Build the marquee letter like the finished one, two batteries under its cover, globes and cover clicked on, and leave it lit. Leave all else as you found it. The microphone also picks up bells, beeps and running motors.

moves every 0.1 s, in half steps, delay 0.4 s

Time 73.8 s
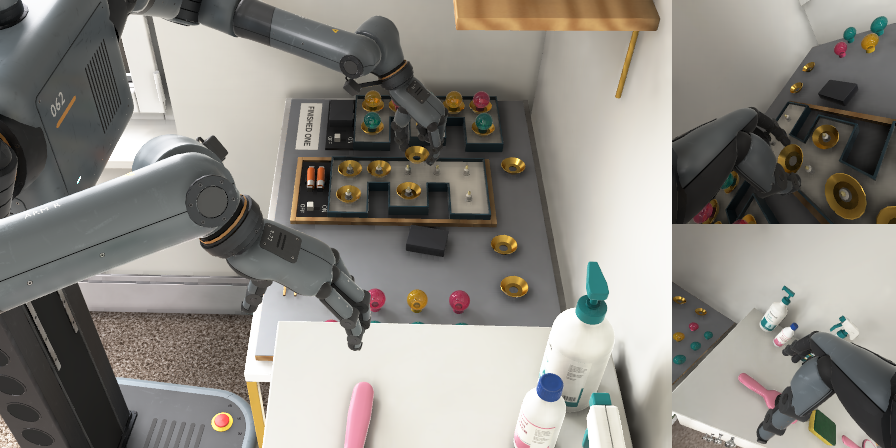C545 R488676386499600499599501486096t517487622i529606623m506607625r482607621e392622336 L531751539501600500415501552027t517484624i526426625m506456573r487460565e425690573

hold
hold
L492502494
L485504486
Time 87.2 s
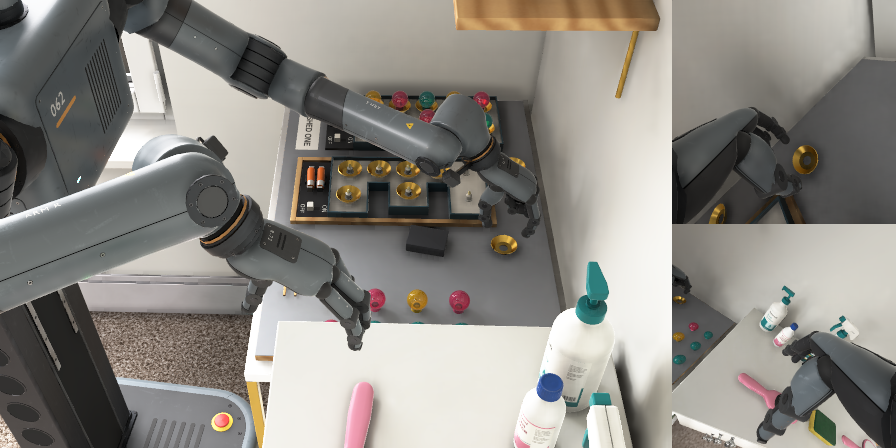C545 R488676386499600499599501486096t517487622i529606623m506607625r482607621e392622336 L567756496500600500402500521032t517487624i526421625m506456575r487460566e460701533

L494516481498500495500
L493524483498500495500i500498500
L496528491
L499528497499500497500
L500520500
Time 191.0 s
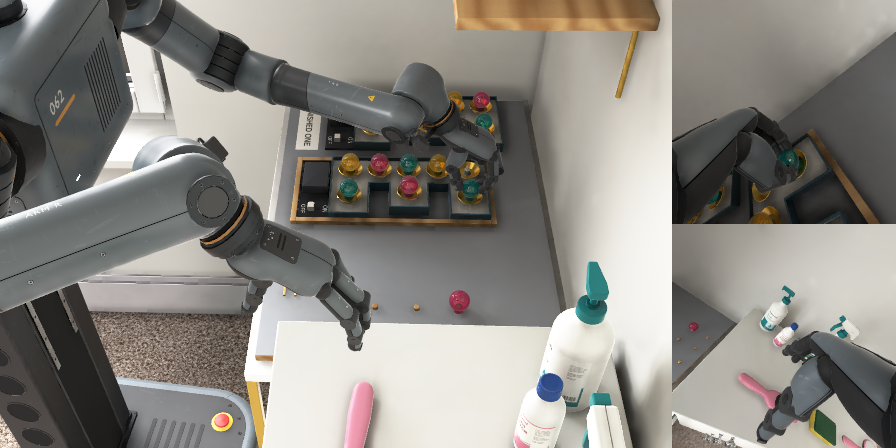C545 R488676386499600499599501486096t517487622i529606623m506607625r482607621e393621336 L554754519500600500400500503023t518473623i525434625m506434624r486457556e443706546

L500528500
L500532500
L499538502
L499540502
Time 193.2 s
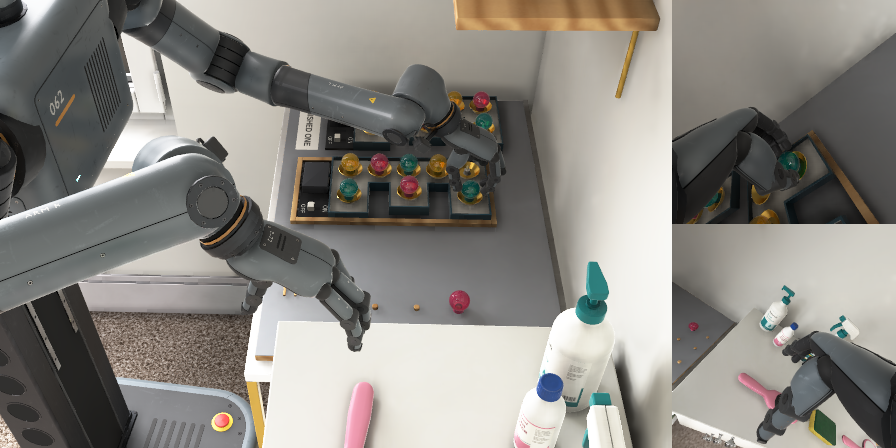C545 R488676386499600499599501486096t517487622i529606623m506607625r482607621e393621336 L554754518501600500400501503032t516480624i525431624m506432624r486457557e443706545

L485496405500524500500
L485498401500526500500
L483500400500526500500
L483500400500526500500
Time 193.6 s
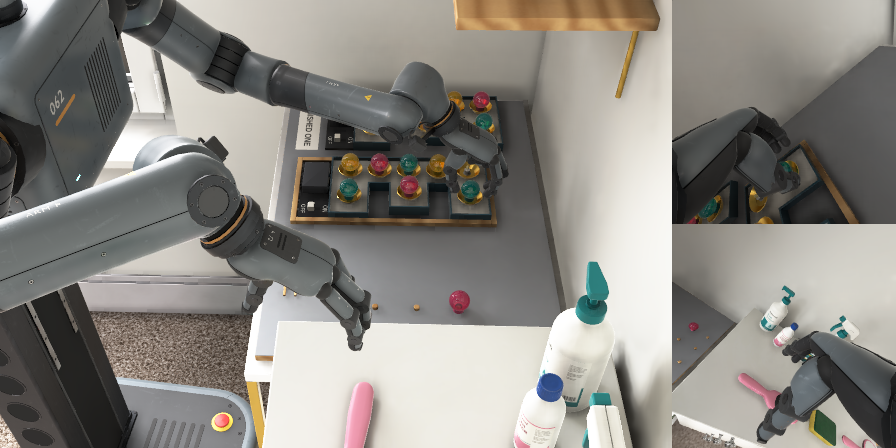C545 R488676386499600499599501486096t517487622i529606623m506607625r482607621e393621336 L553750512501600500400501508040t517483624i526426624m506426625r487459562e444706545

L484500403500526500500
L483500409500524500500
L483502418500522500500
L488504429498520499500
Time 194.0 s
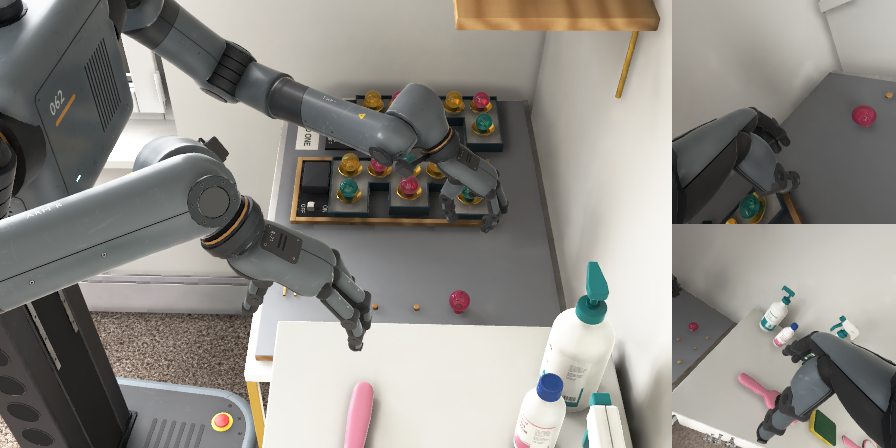C545 R488676386499600499599501486096t517487622i529606623m506607625r482607621e393621336 L549749489501600500404501529039t517482623i526425624m506426625r487459566e447707539

L490508444498514499500
L493514461500508500500
L497518479500504500500
L498512490
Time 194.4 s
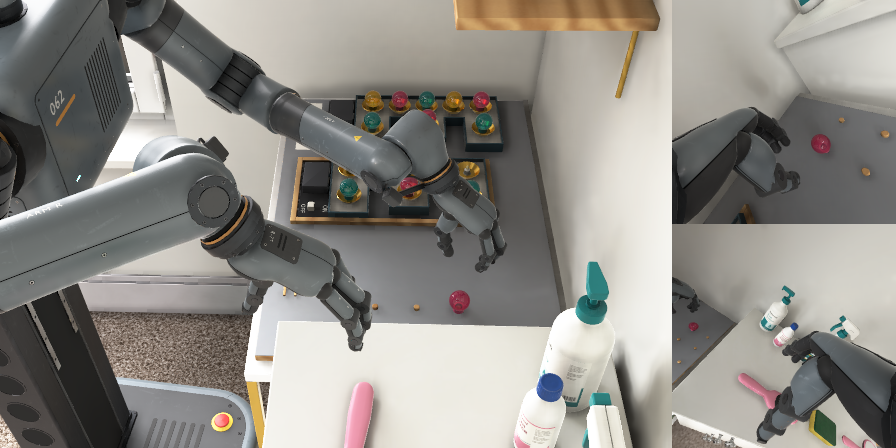C545 R488676386499600499599501486096t517487622i529606623m506607625r482607621e393621336 L546749469501600501411501546039t517482623i526425624m506426625r487459566e451708532

hold
hold
hold
hold
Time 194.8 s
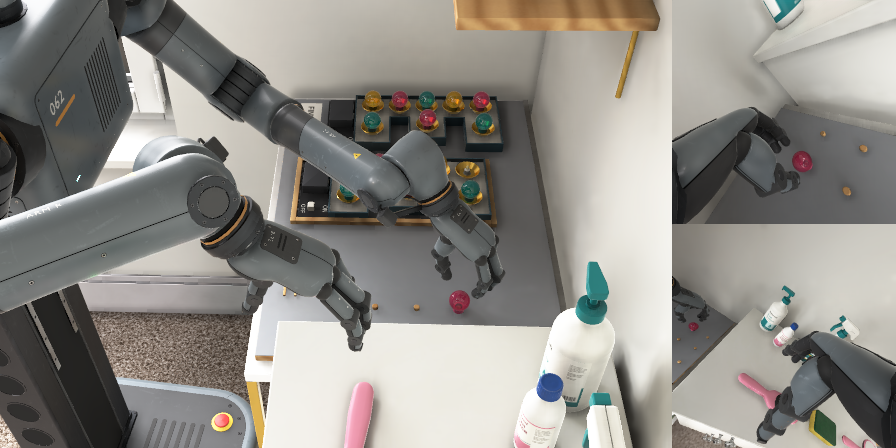C545 R488676386499600499599501486096t517487622i529606623m506607625r482607621e393621336 L544752460501600500415501552039t517482623i526425624m506426625r487459566e452708527

hold
L496516496499502502500t500503500i500497500m500496500
L493530492
L494532495501500503500
L496524498
L498514499
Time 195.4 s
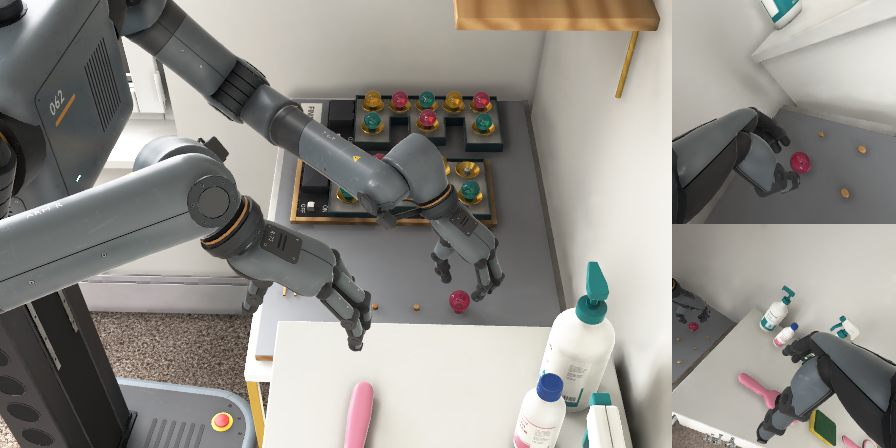C545 R488676386499600499599501486096t517487622i529606623m506607625r482607621e393621336 L544752459501600500415501553039t517482623i526425624m506426625r487459566e452708527

hold
hold
hold
Lt500494500i500505500m500506500
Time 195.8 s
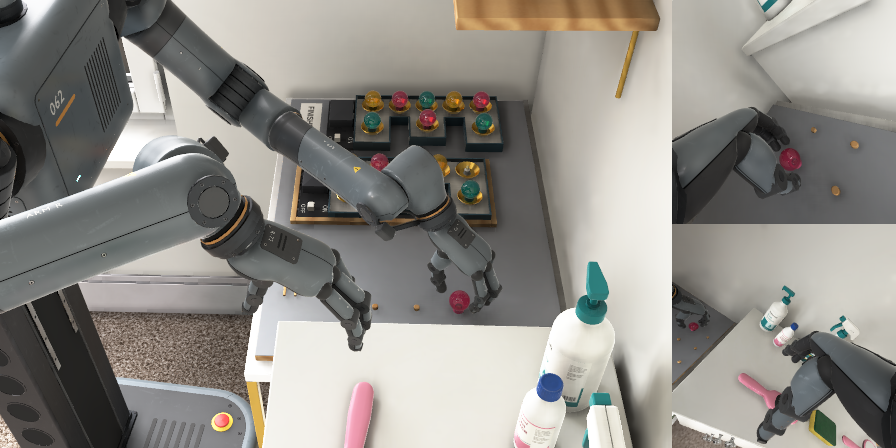C545 R488676386499600499599501486096t517487622i529606623m506607625r482607621e393621336 L543758459500600500415500553045t517484623i526423624m506422625r487459566e452709526

Lt500488500i499511500m500511500
Lt500488500i499512500m500512500
Lt500497500i500501500m500501500
Lt501491498i500503499m500503498r500500498
Lt502483495i499507498m500507497r500500497
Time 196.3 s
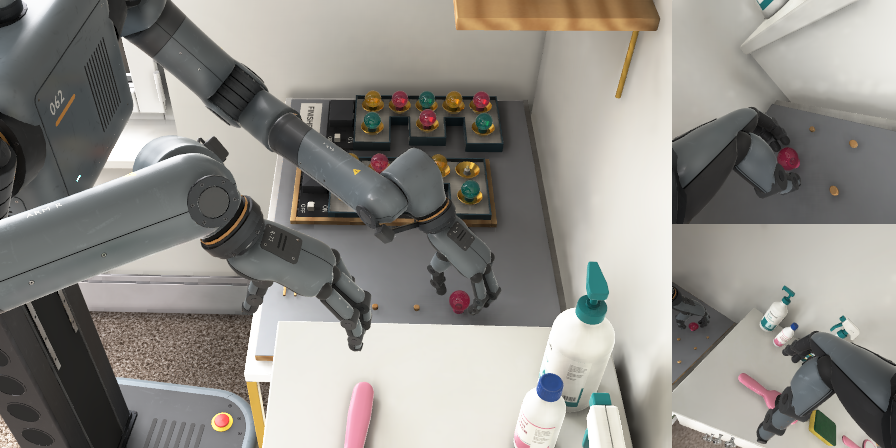C545 R488676386499600499599501486096t517487622i529606623m506607625r482607621e393621336 L543759458500600500415500553040t517482623i526425624m506425625r487459566e451709525

Lt502479493i499511497m500510496
Lt502481494r500500497
L500490500t502481494i499512497m500511496r500500497
L500472500
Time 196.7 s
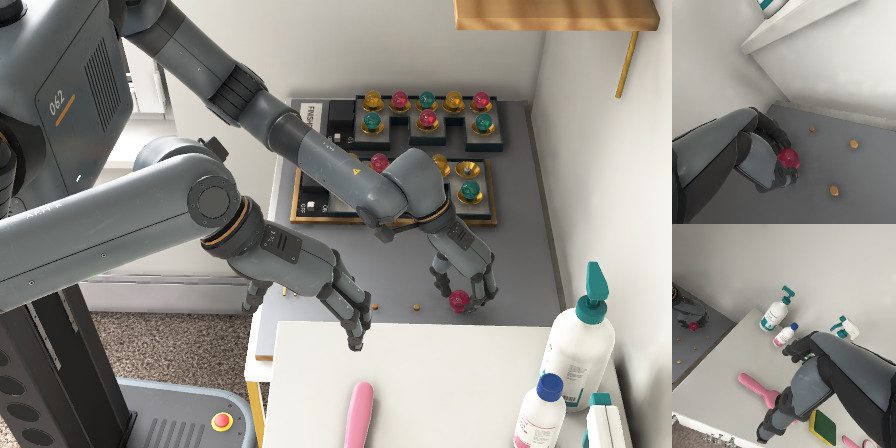C545 R488676386499600499599501486096t517487622i529606623m506607625r482607621e393621336 L543759458500600500415500553026t517473623i526431624m506431624r487459565e451709525

L502448505500494500500r500500497e506492514
L503428517500486500500
L507430544500476500500
L511450577500466500500m500510497r500499497
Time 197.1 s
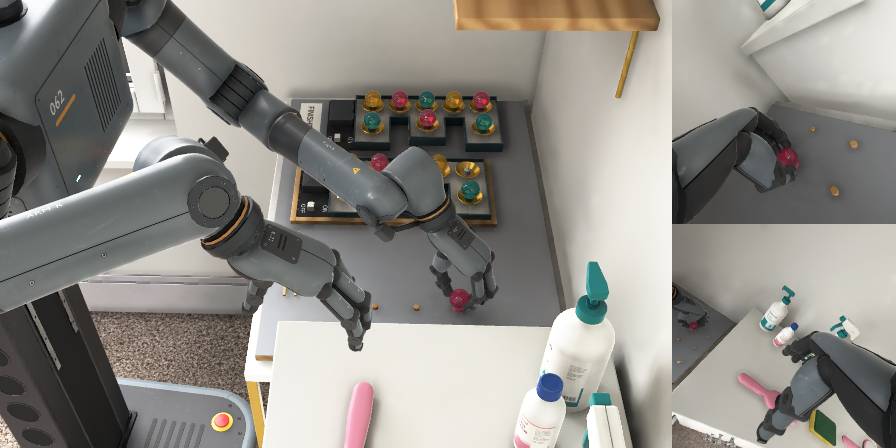C545 R488676386499600499599501486096t517487622i529606623m506607625r482607621e393621336 L543758458500600500415500553023t517472623i525432624m506432624r487459562e452709526

L513474600500462500500
L515492608500462500500
L516500611500462500500
L516502611502462501500
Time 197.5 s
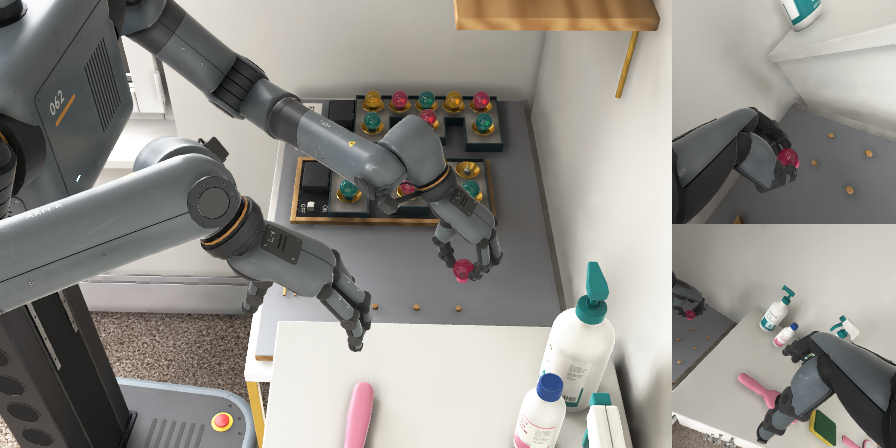C545 R488676386499600500599501486096t517487622i529606623m506607625r482607621e393621336 L544744465500600500409500541023t517472623i525432624m506432624r487459559e452707529

L515500608502462501500
L514500610500462500500
L514502610500462500500
L514500610502462501500e496492522
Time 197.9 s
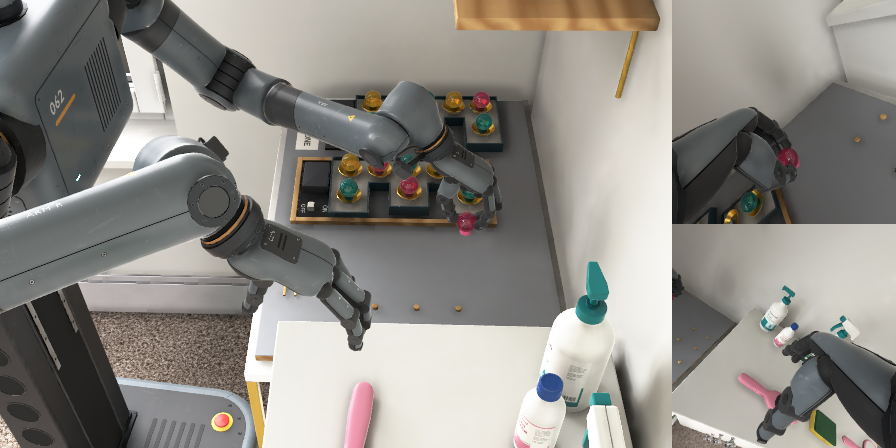C545 R488676386499600499599501486096t517487622i529606623m506607625r482607621e393621336 L547742489500600499401500513023t517472623i525432624m506432624r487458557e447709536

L514502607502464501500
L514502603500466500500
L512508593502468501500
L510516574503472499500
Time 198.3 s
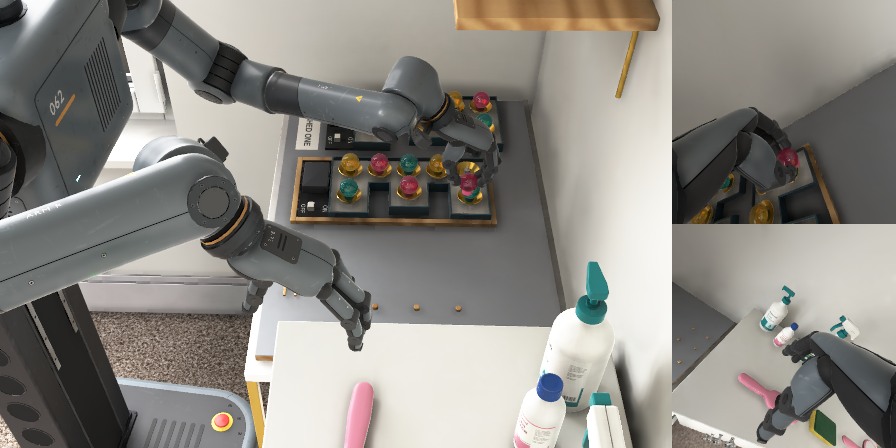C545 R488676386499600499599501486096t517487622i529606623m506607625r482607621e393621336 L550742512500600499401500484023t517472623i525432624m506432624r487458557e443709541

L508524551501480498500
L505528527500488500500
L501522512
L499510502
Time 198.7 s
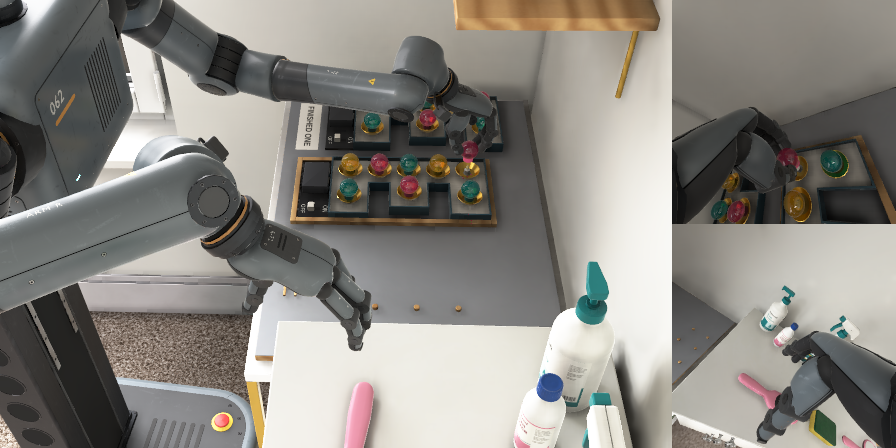C545 R488676386499600499599501486096t517487622i529606623m506607625r482607621e393621336 L553743534499600500408499460023t517472623i525432624m506432624r487458557e443707544

R498500499 L498504499
hold
L500500500
hold
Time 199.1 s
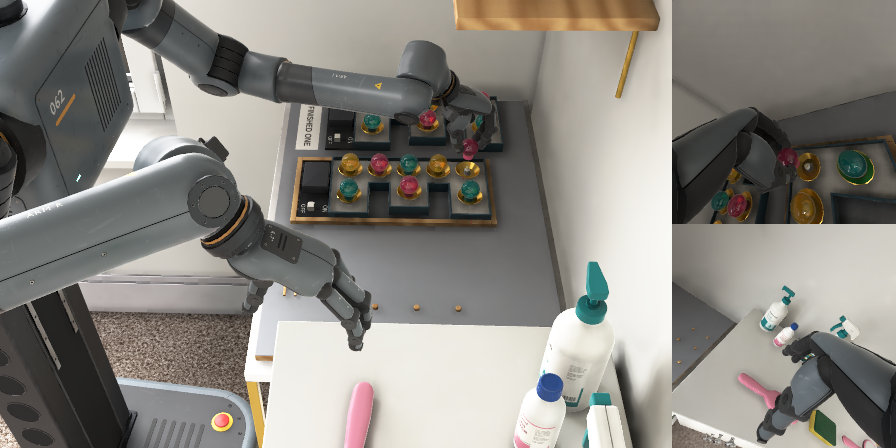C545 R488676386499600499599501486096t517487622i529606623m506607625r482607621e393621336 L554748540500600499412499453023t517472623i525432624m506432624r487458557e443707544

hold
L499500497
L499500493
L499502488
L501502489
L500504491
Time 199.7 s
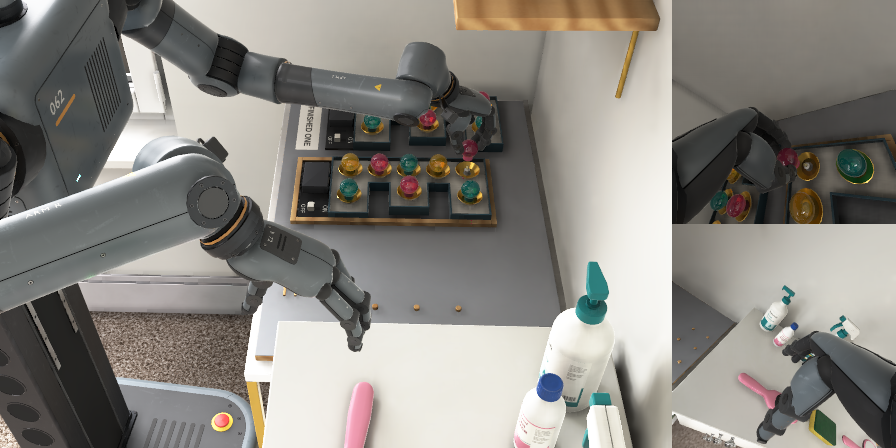C545 R488676386499600499599501486096t517487622i529606623m506607625r482607621e393621336 L554748539500600500412500453023t517472623i525432624m506432624r487458557e443707544

L500504491
L499506493
L498510495
L499512497
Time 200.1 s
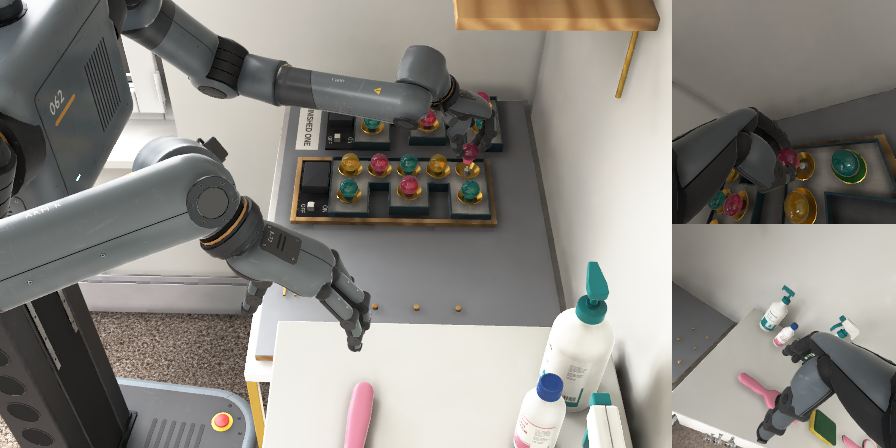C545 R488676386499600499599501486096t517487622i529606623m506607625r482607621e393621336 L554749537500600500412500453023t517472623i525432624m506432624r487458557e443707543

L500512500
L500510500
L500510500
L500510500
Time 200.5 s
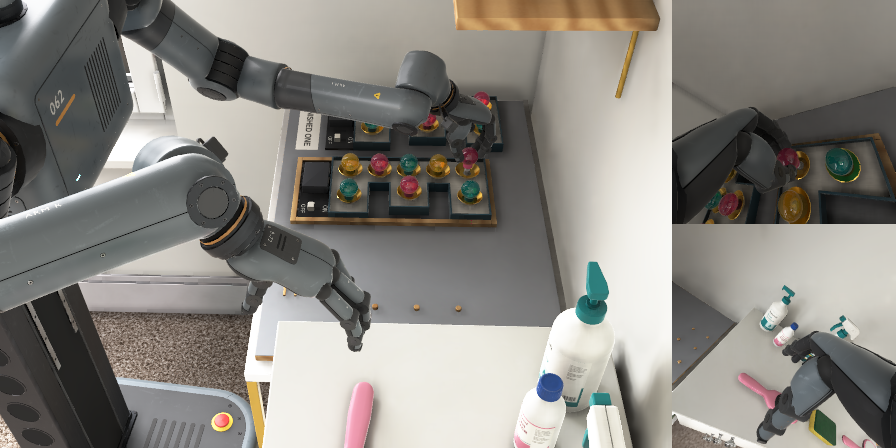C545 R488676386499600499599501486096t517487622i529606623m506607625r482607621e393621336 L554750536500600500411500453023t517472623i525432624m506432624r487458557e443708542

L500510500
L500512500
L500512500
L498512499
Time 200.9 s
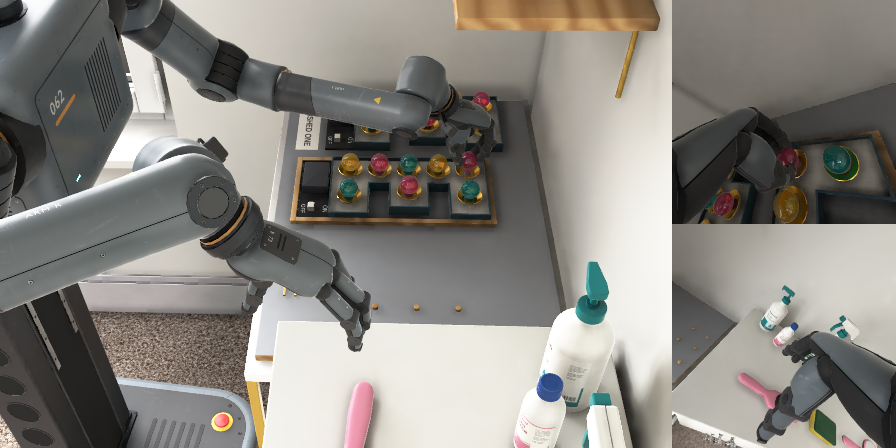C545 R488676386499600499599501486096t517487622i529606623m506607625r482607621e393621336 L554753536500600500412499453023t517472623i525432624m506432624r487458557e443708541

L498516499
L500520500
L500524500
L498530499
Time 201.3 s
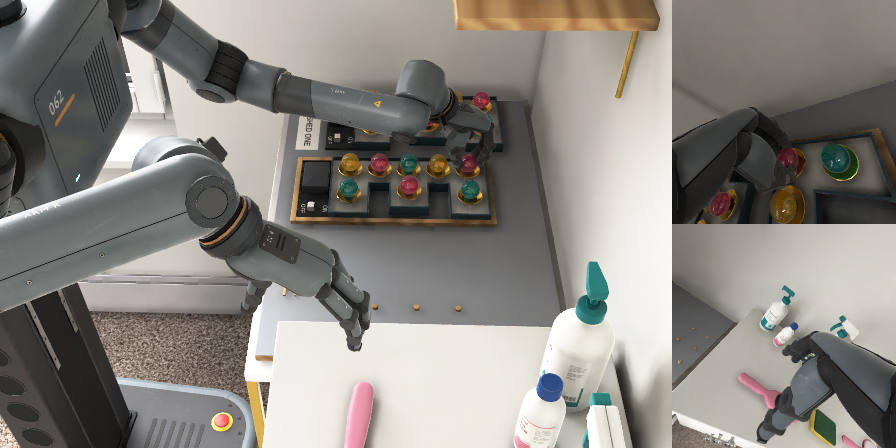C545 R488676386499600499599501486096t517487622i529606623m506607625r482607621e393621336 L554754536500600500412500453023t516472623i525432624m506432624r487458557e443708541

L497534501
L497538501
L497542501
L505506503500500500500
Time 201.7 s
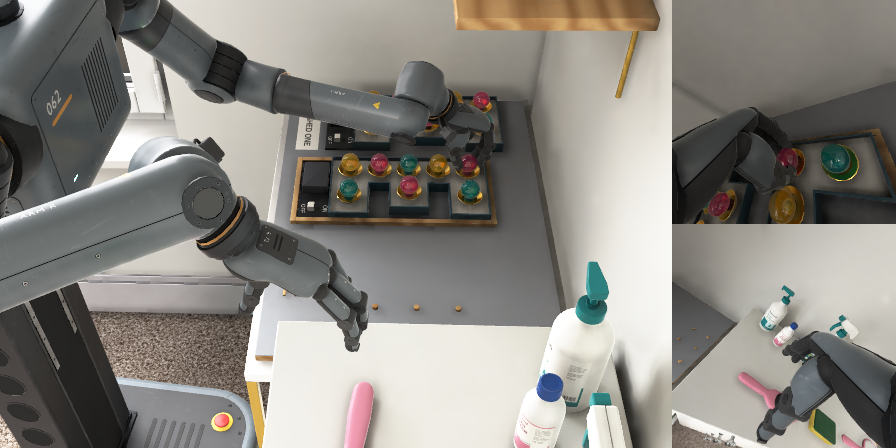C545 R487676386499600500599501486096t517487622i529606623m506607625r482607621e393621336 L554755536501600500412501453023t516472623i525433624m506432624r487458557e443708541

hold
hold
Lt503477494i499507498r500499500
hold
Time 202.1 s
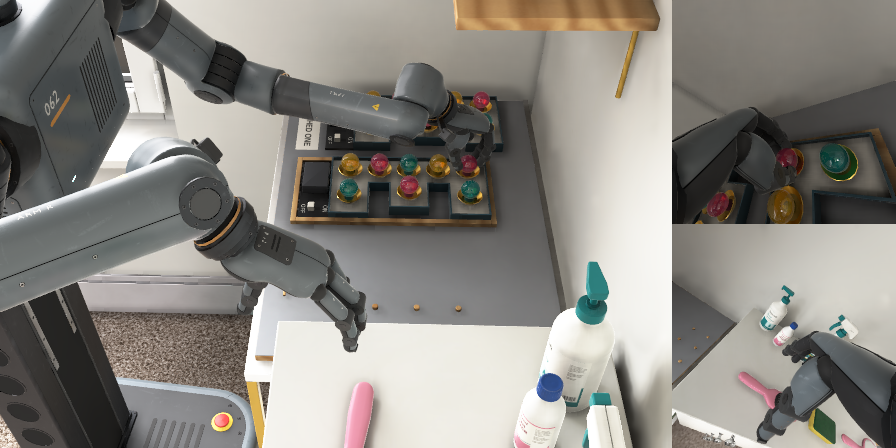C545 R487676386499600500599500486096t517487622i529606623m506607625r482607621e393621336 L554755536502600500412502453023t516473622i525433624m506433624r487458557e443709540

hold
L504506500t503482495i500506498m500507497
Lt501493498i500502499m500503499
L504504500t500501500i500499500m500499500
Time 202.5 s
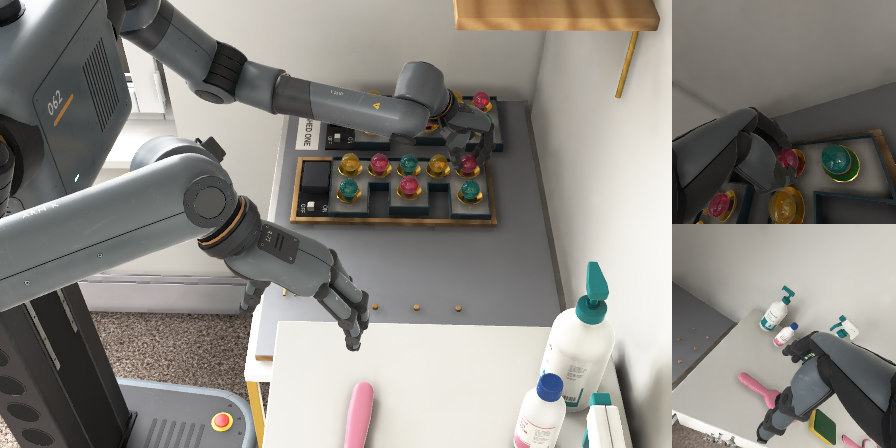C545 R487676386499600500599501486096t517487622i529606623m506607625r482607621e393621336 L554755536502600500412501453023t516474623i525434624m506434624r487458557e443709541

L504502500t500501500i500499500m500499500
L503498499t500501500i500498500m500498500
L500492500t501501500i500497500m500497500
L497478501t501504500i501495500m500495500r500501501
L492466498500502500500i500495500m500495500r500501505
L479466496500514500500i500496501r500501505
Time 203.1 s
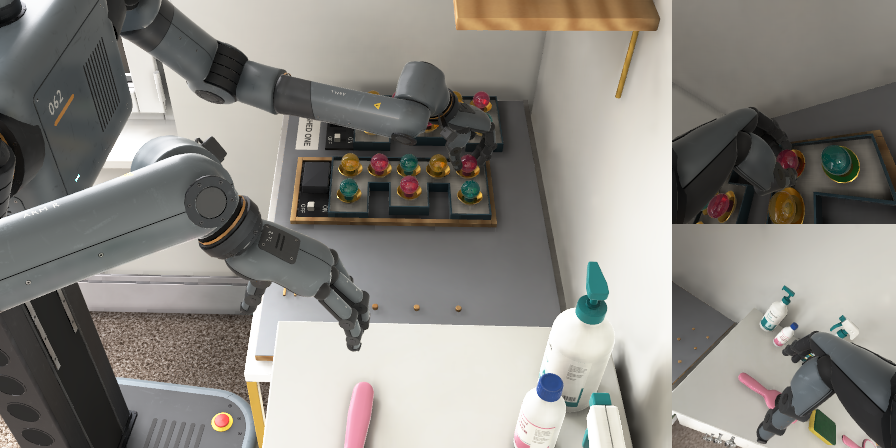C545 R488676386499600499599501486096t517487622i529606623m506607625r482607621e393621336 L555755536501600500412501453027t515476623i525433624m506433624r486457557e443709541

L470472494500528500500t501502501r500501505
R499500502 L462482490500536500500m500499501r500501505
L459488488500538500500i500499500r500501504
L457494488499536502500r500501503
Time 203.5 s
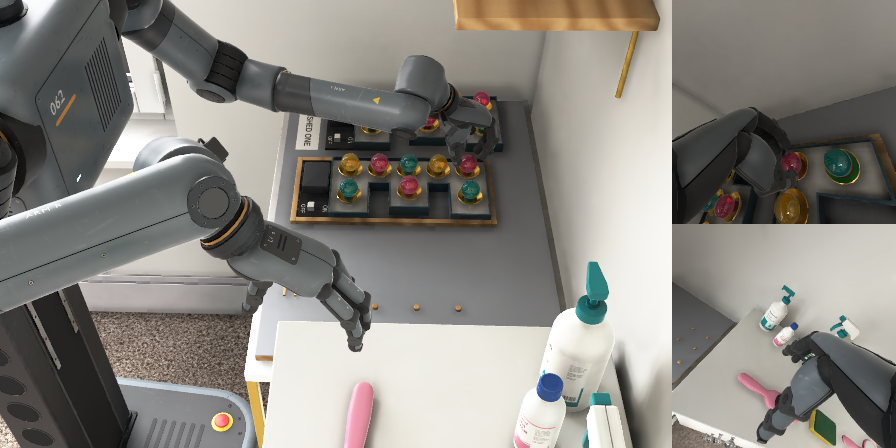C545 R488676386499600499599501486096t517487622i529606623m506607625r482607621e392621336 L554750536502600500411501454035t516479623i526428624m506428624r487458558e443709542

L459498484499536502500r500500502
L458500486500536500500
L457500488500536500500
L459500488500536500500
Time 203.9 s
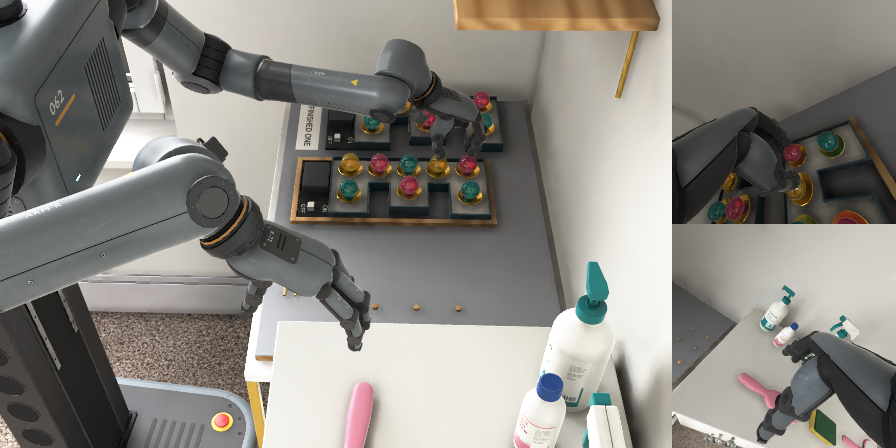C545 R488676386499600499599501486096t517487622i529606623m506607625r482607621e393621336 L546746534502600500403502477039t517482624i526426625m506426625r487460565e434708549

L459502488500536500500
L457502488499536502500
L457500488499536502500
L457500488500536500500
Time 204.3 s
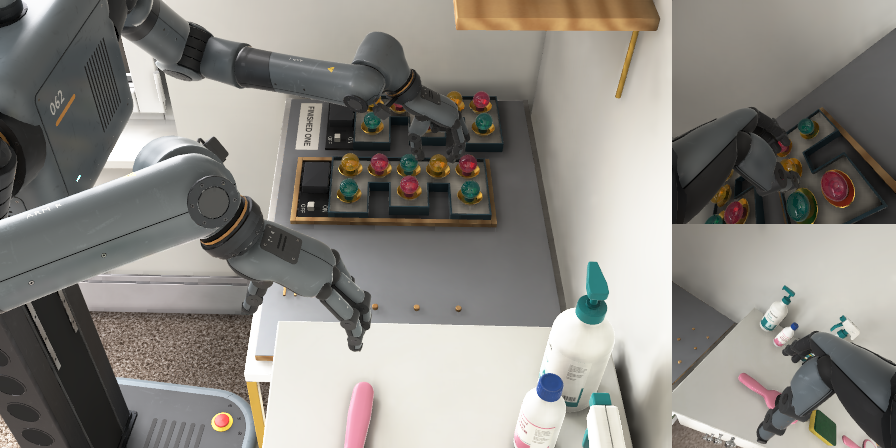C545 R488676386499600500599501486096t517487622i529606623m506607625r482607621e393621336 L538746531502600500400502500039t517482624i526425625m506426625r487460567e426706556

L459500488500536500500
L459500488499536502500
L460500487499536502500
L460500487500536500500
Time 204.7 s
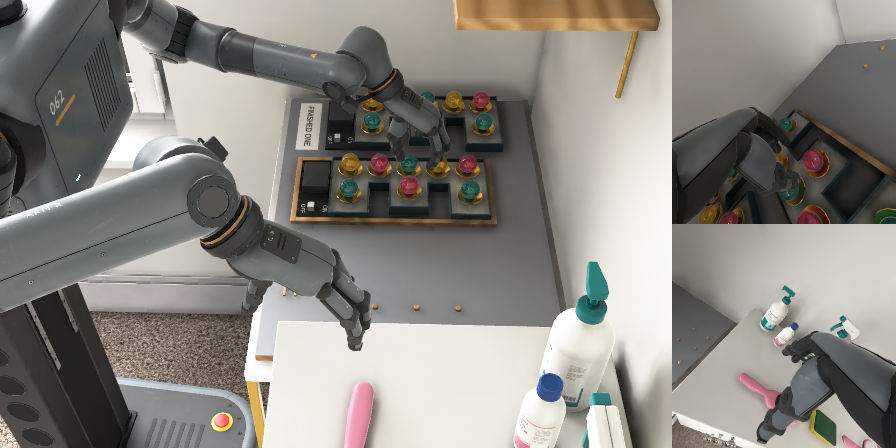C545 R488676386499600499599501486096t517487622i529606623m506607625r482607621e393621336 L529746528501600500404501528039t517482624i526425625m506426625r487460567e419702563

L457500488500536500500
L457500488500536500500
L457502488499536502500
L460500487499536502500
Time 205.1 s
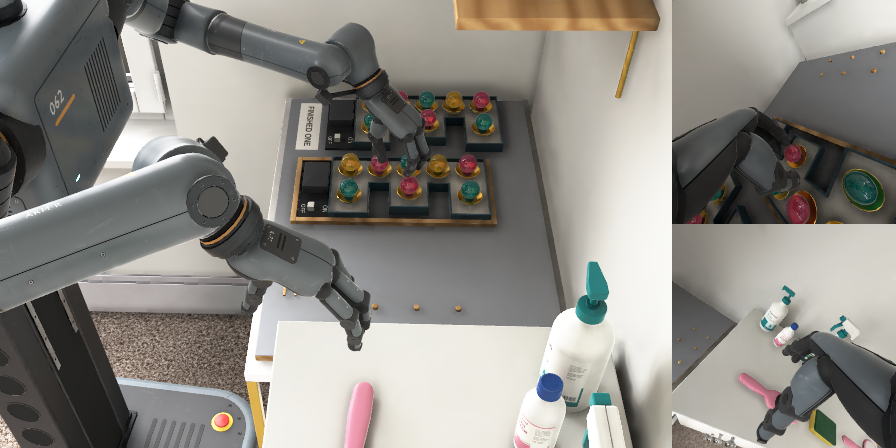C545 R488676386499600499599501486096t517487622i529606623m506607625r482607621e393621336 L519746525501600500417501556039t517482624i526425625m506426625r487460567e415696570

L459500488500536500500
L459500488500536500500
L457500488500536500500
L458500486500536500500
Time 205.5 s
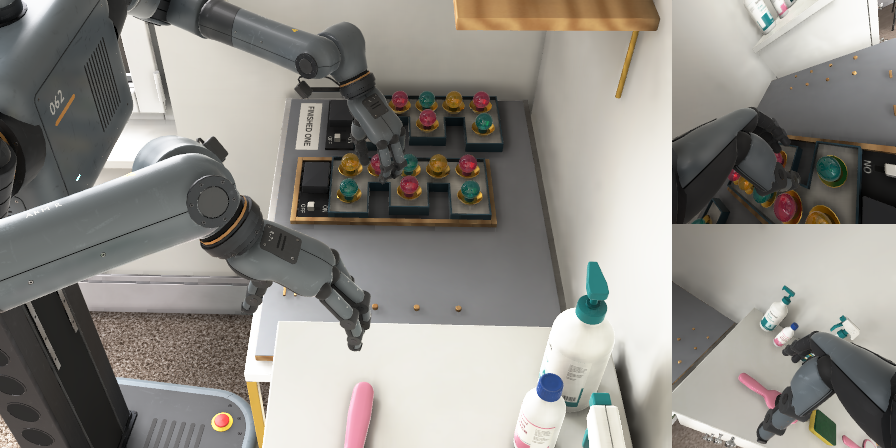C545 R488676386499600499599501486096t517487622i529606623m506607625r482607621e393621336 L511746522502600500433501574039t517482624i526425625m506426625r487460567e413690575

L458500486500536500500
L458502486499536502500
L459504488501536503500
L460508487502536501500
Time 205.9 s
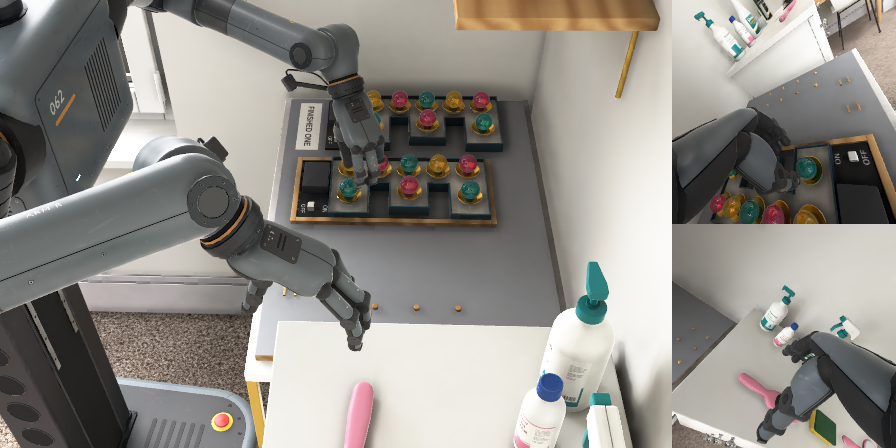C545 R488676386499600499599501486096t517487622i529606623m506607625r482607621e393621336 L502746519502600500455501589039t517482624i526425625m506426625r487460567e412685577

L462512488500534500500
L471518490500524500500
L483522494500512500500
L492514498
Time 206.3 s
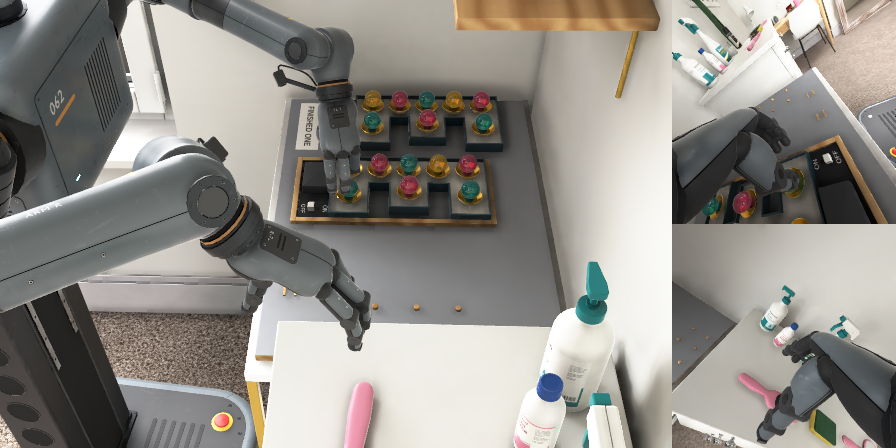C545 R488676386499600499599501486096t517487622i529606623m506607625r482607621e393621336 L491747516501600500485500599039t517482624i526425625m506426625r487460567e412682579

hold
L500500500
hold
hold
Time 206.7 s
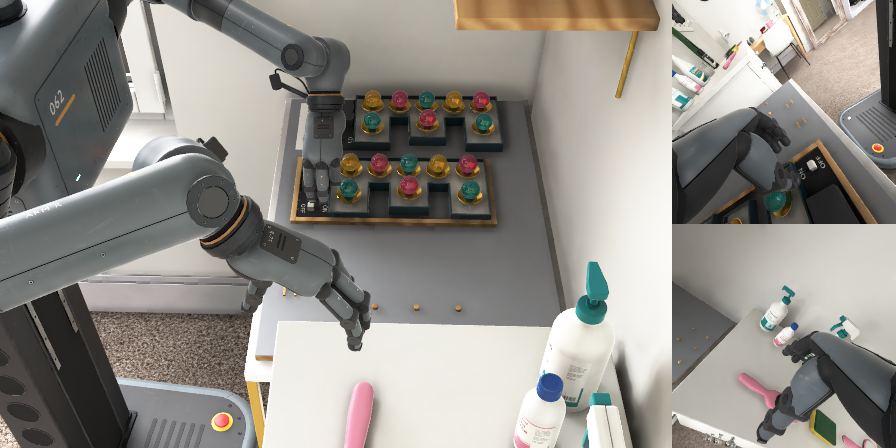C545 R488676386499600499599501486096t517487622i529606623m506607625r482607621e393621336 L485750514502600500503500600039t517482624i526425625m506426625r487460567e412682579

hold
L488504496487502503500
L478510491474502503500
L471514490466500501500
L473514491467500499500
L476520490475500501500
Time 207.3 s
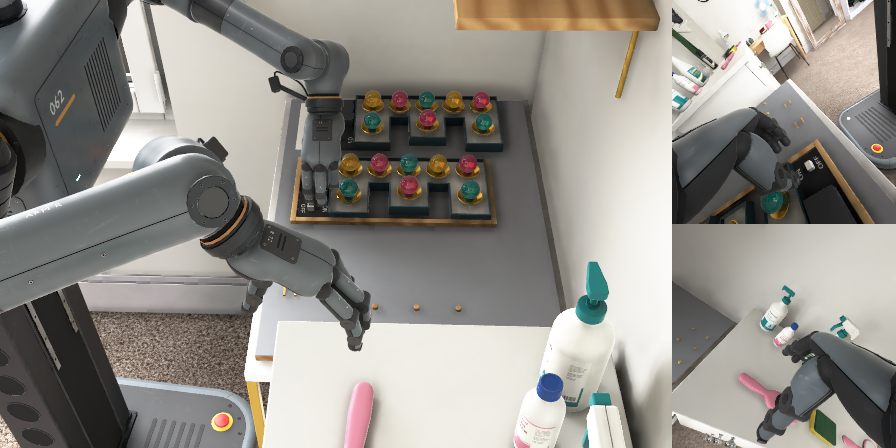C545 R488676386499600499599501486096t517487622i529606623m506607625r482607621e393621336 L485751514502600500503500600039t517482624i526425625m506426625r487460567e412682579

L480528490484500501500
L489530495
L498524499497500501500
L505512498
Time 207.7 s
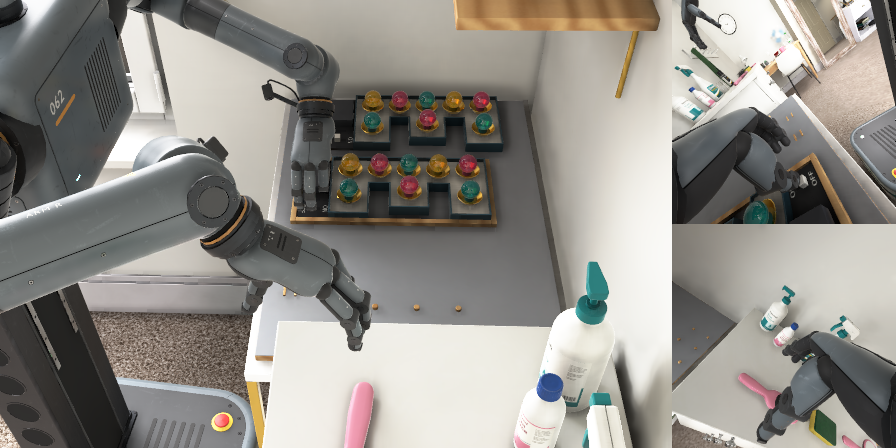C545 R488676386499600499599501486096t517487622i529606623m506607625r482607621e393621336 L479753511501597478504522597039t517482624i526425625m506426625r487460567e405686577

L509504500
L513500500
L514500498
L516500499
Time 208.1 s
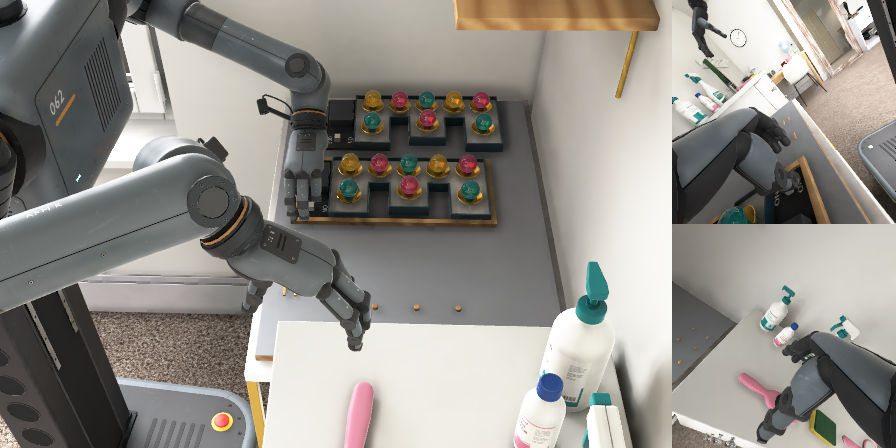C545 R488676386499600499599501486096t517487622i529606623m506607625r482607621e393621336 L477758510500596471504529595039t517482624i526425625m506426625r487460567e403690574

L518500500t496499499
L520500501
L518500500t493500499
L514498498
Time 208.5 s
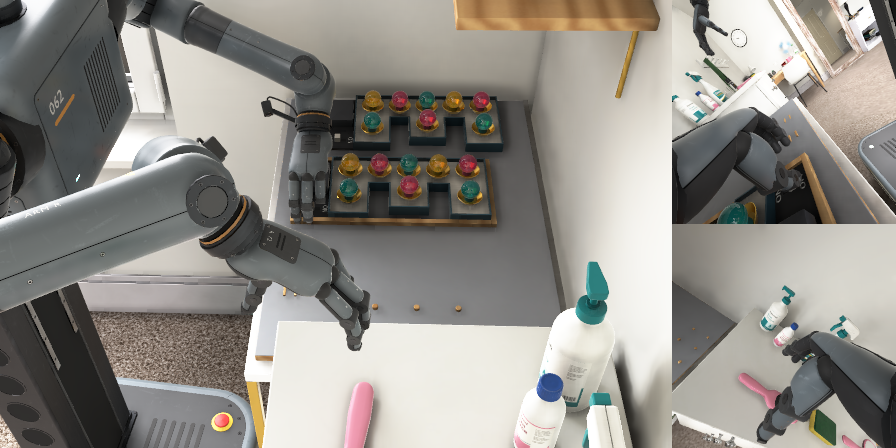C545 R488676386499600499599501486096t517487622i529606623m506607625r482607621e393621336 L479760509500595470504530595039t520482624i526425625m506426625r487460567e405691574

Lt492500499
Lt492500499
Lt491500499
L506498501
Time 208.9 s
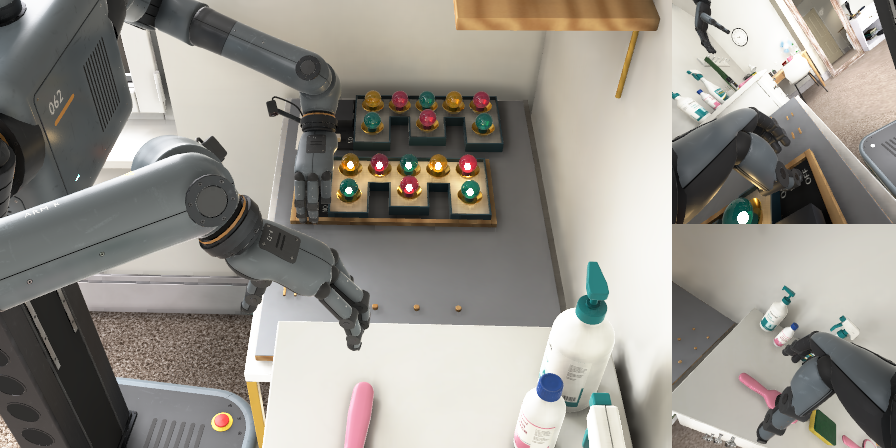C545 R488676386499600499599501486096t517487622i529606623m506607625r482607621e393621336 L481760510499595470503530595038t521480624i526425625m506426625r487460567e407692573

L497490501t491499500
L488478501t491499500
L488452501504502497500t492499500
L493428501510500498500t496499500e493454528
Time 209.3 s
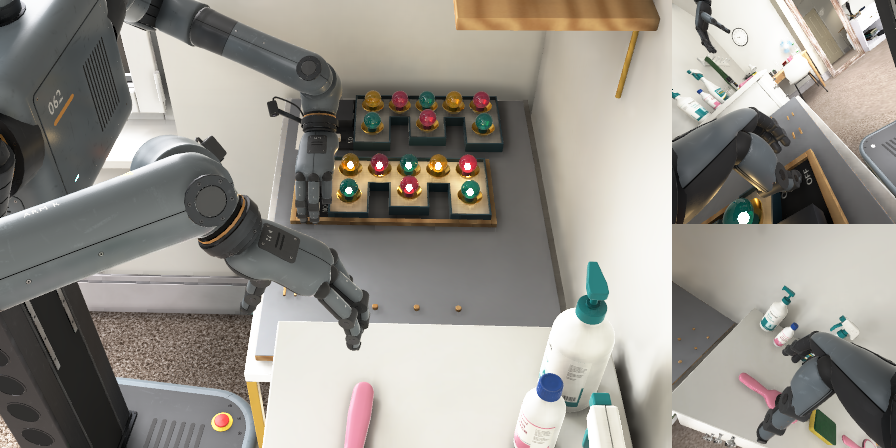C545 R488676386499600499599501486096t517487622i529606623m506607625r482607621e393621336 L481760509499595470503530595039t520481623i526425625m506426625r487460567e407692573

L496412498521500499500t503500500
L497406496529500501500t506500500
L498414495529500501500t506501500
L497428496525500499500
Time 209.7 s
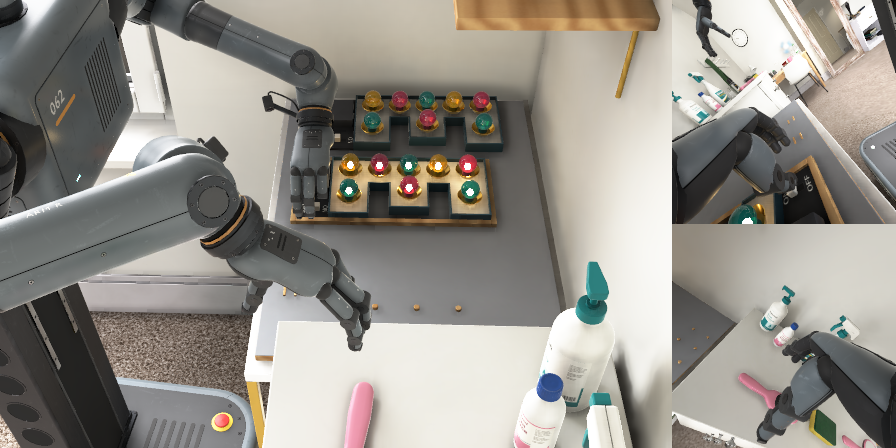C545 R488676386499600499599501486096t517487622i529606623m506607625r482607621e393621336 L479755509500596471504529596038t511481623i526425625m506426625r487460567e405689575

L499446497519500498500
L499462497513500500500
L500480500
L500494500
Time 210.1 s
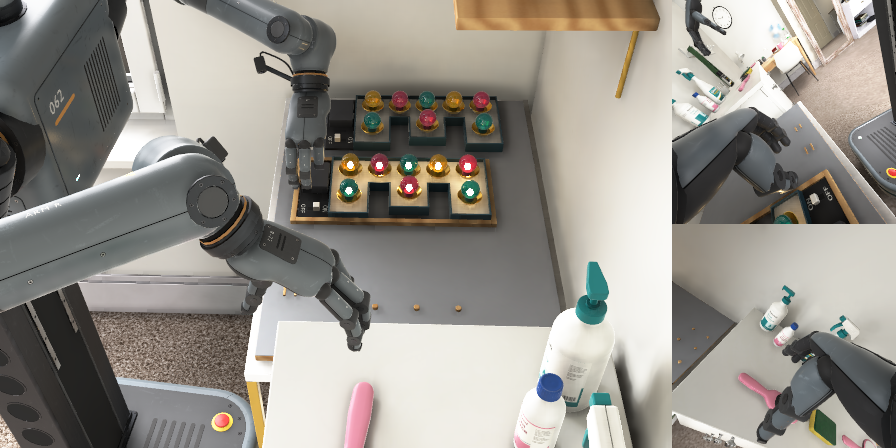C545 R488676386499600499599501486096t517487622i529606623m506607625r482607621e393621336 L479736509501599489504511599038t515481623i526425625m506426625r487460567e407676582

hold
hold
hold
hold
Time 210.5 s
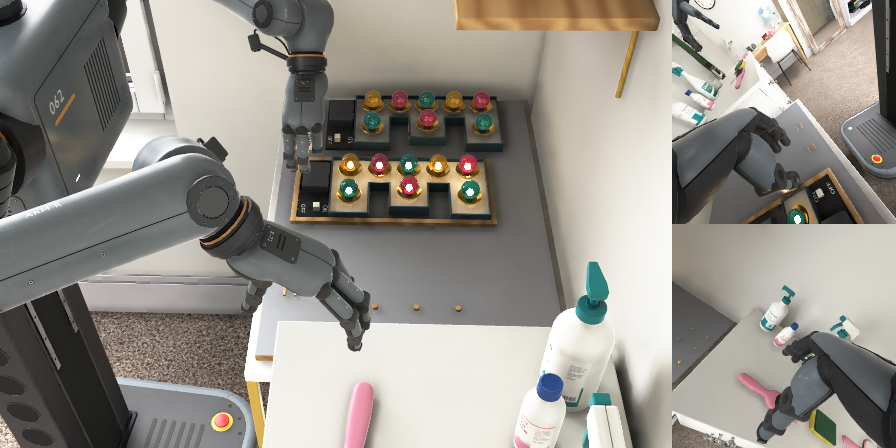C545 R488676386499600499599501486096t517487622i529606623m506607625r482607621e393621336 L478727509501600500503500600039t517481623i526425625m506426625r487460567e410670584

hold
hold
hold
hold
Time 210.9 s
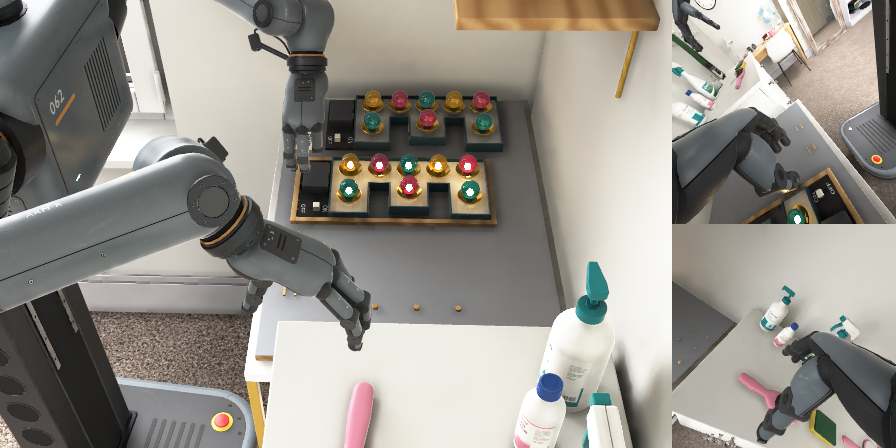C545 R488676386499600499599501486096t517487622i529606623m506607625r482607621e393621336 L478727509501600500503500600039t517481623i526425625m506426625r487460567e410670584

hold
hold
hold
hold
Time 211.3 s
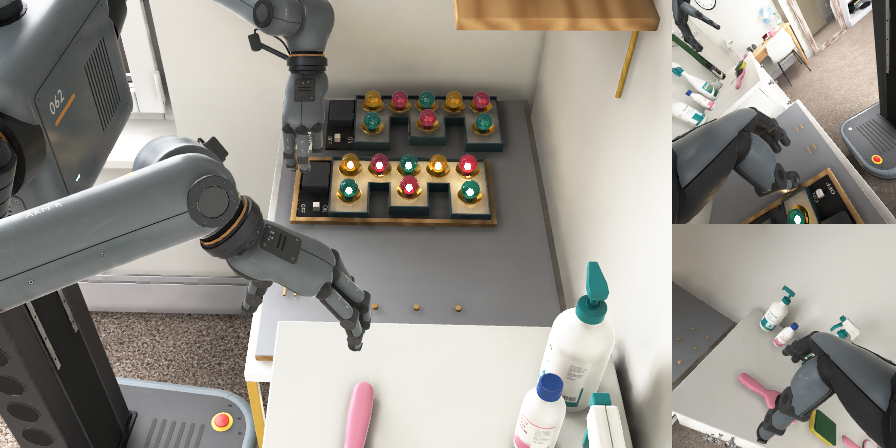C545 R488676386499600499599501486096t517487622i529606623m506607625r482607621e393621336 L478727509501600500503500600039t517481623i526425625m506426625r487460567e410670584

done
